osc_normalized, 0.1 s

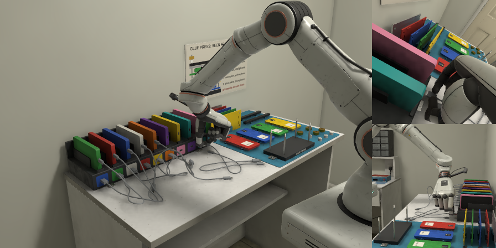R 741 -13 23, 15 2 -99, 16 -99 1, 1, tips 25 50 155, 26 81 157, 9 64 90, -15 61 80, -31 59 72. Base. Camera -288 748 572, 79 -51 -34, -55 -84 -2

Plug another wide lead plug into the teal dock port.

[0.007, -0.001, -0.003, 0.000, 0.000, 0.000, 1.00, 0.000, 0.000, 0.000, 0.000, 0.000, 0.000, 0.000, 0.000, 0.000, 0.000, 0.000, 0.000, 0.000, 0.000, 0.000, 0.000, 0.000, 0.000]
